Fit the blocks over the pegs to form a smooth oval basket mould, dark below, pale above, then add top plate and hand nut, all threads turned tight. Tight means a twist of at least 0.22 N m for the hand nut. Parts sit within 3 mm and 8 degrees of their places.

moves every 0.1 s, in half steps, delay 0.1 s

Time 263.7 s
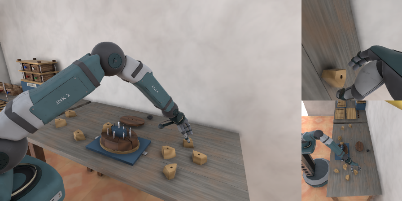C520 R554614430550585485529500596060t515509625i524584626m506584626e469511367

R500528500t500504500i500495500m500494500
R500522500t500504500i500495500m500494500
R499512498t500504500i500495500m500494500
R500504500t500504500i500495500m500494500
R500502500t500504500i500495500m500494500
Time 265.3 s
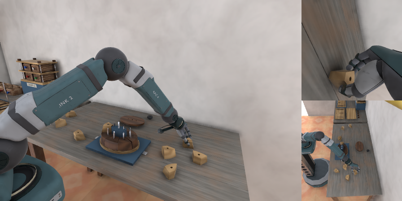C520 R554620430550585485529500596036t516518625i524570626m506568626e471515369

R500500500502502504500
R502500499504506507500i499497499
R504500500504512513500
R504498500507518519500
R504500500509522522500t500509499
R504500500511524522500
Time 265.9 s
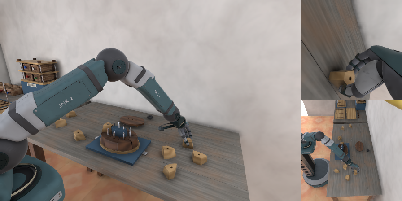C520 R554620430541590484537500593035t516518625i524569625m506568626e471516368

R504500498512526521500
R505500497512526519500
R505500497512526519500m500494498
R504500498513528518500
R504500498515528517500t501509498
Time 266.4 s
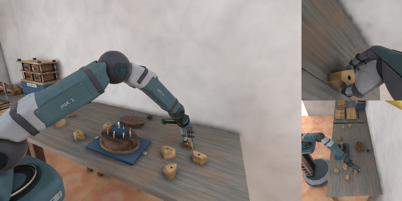C520 R554620430519597486558500581035t515519625i524569625m506568626e473517368

R504500498514528515500
R503502496514528515500
R503502496515528513500
R503502496515528513500
R503502496515528513500
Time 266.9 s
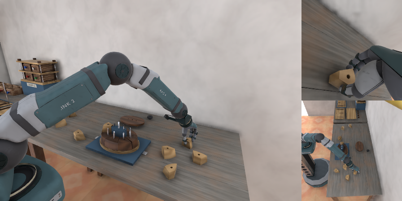C520 R555620430503600497578499563035t515519624i524570625m506568626e474518367

R501502497517528512500
R500504496518528509500
R500504496518528509500
R500504496520528508500
R500504496520528508500
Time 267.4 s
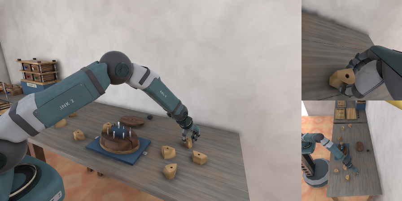C520 R555620430495599514591499541035t516519624i524570625m506568626e474517366

R499504494521526507500
R498504496521524505500
R498504496519522506500
R497504499515516504500i498495499
R497504499510510502500
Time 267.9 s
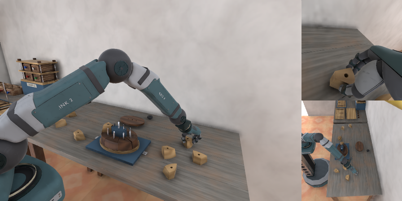C520 R555620429494594533598499518036t516519624i525571625m506568626e474516365

R497504499505506502500
hold
hold
R500500500
hold
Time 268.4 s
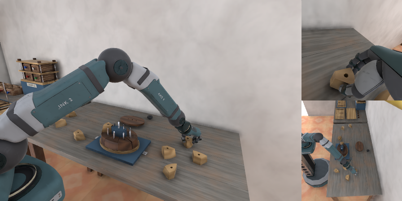C520 R555620429496592538599500512036t516519624i524571625m506568625e474515364

hold
hold
R500500500
hold
hold
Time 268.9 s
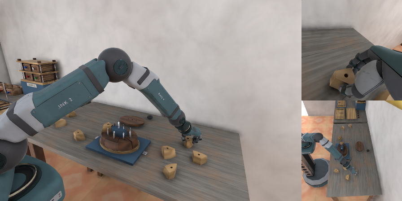C520 R555620429495592538599500513036t516519624i524571625m506568626e474515364

hold
Rt501508499m500495499
Rt500504500i500498500m500498500
Rt500499500i500501500m500501500
Rt500498500i500502500m500503500
Rt500496500i500504500m500505500
Rt500494500i500508500m500511500
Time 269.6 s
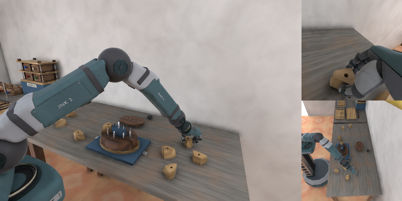C520 R555620429495592538599500513038t516517624i524572626m506570626e474515364

Rt500496500i500506500m500508500
Rt499500500
hold
hold
Rt500501500
hold
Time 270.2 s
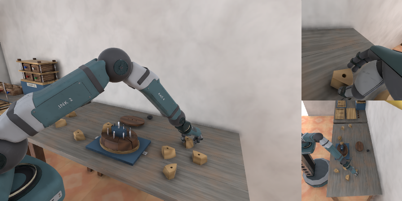C520 R555620429495592538599500513049t515515624i524579626m506579626e474515364

hold
R498496501500498500500t500493500i500506499m501507499
R497492504497496499500i500507499
R497486504490488498500i500506500
R498480501485482496500m500502500
R497480499479476495500
R496484500478474495500
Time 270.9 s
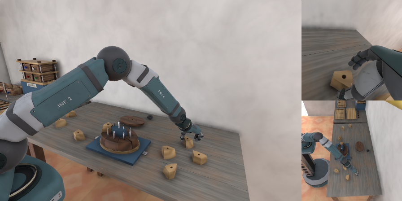C520 R555617429494595532598499520063t515508624i524586625m507586625e473514364

R496492502482478495500
R498496501487486497500
R500498500493492499500
hold
R498500501500500500500
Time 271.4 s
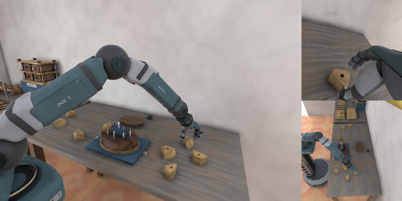C520 R554615428494598517593500536063t515508624i524586625m507586625e472513364

hold
R500500500t500506500i500495500m500495500
R500504500
R500510500i500495500m500495500
R500516500500502500500t500504500i500495500m500495500
